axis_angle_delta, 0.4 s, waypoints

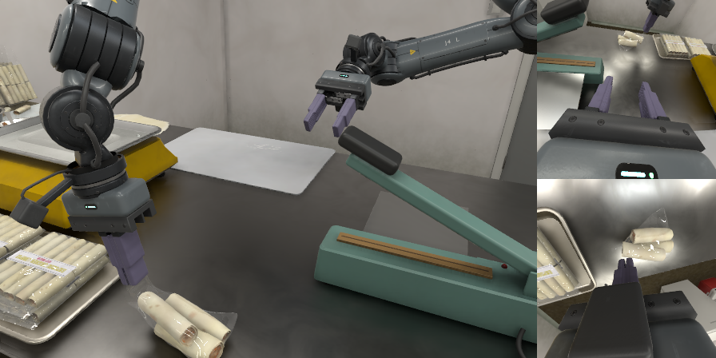R 655 -296 91, 8 20 -98, 35 91 21, 2. L 357 -19 196, 73 -46 -50, -53 -85 0, 47. Base. Camera 1082 -123 433, -90 0 -43, 0 100 1

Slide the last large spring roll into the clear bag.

right position: -0.4 -0.8 -1.1; rotation: 0.98 0.20 0.00 0.5; gripper: 0.0
left position: 0.0 0.0 0.0
base: 0.0 0.0 0.0
